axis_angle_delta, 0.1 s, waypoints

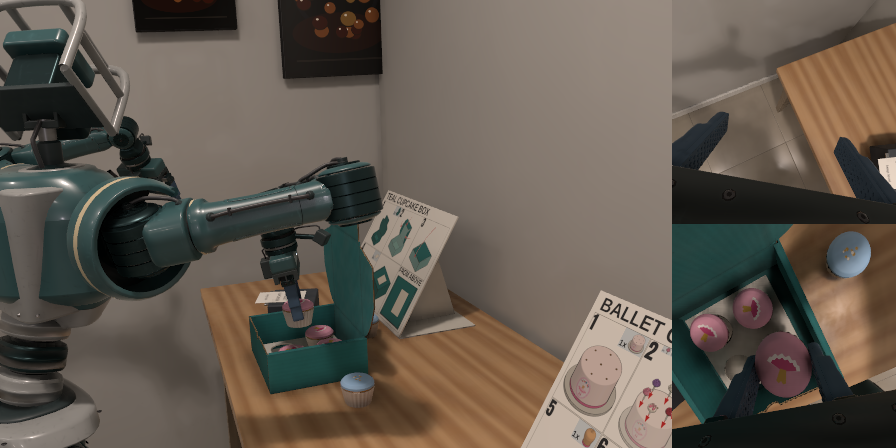R 378 -189 142, 13 -13 -98, -69 -72 1, 49. L 419 363 298, 44 20 -88, 42 -91 1, 110. Base. Camera -380 -1047 557, 70 68 -21, 69 -72 -5

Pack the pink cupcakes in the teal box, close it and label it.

right position: 0.8 3.0 -0.1; rotation: 0.06 0.13 0.99 3.7; gripper: 4.7
left position: 0.0 0.0 -0.1
base: 0.0 0.0 0.0
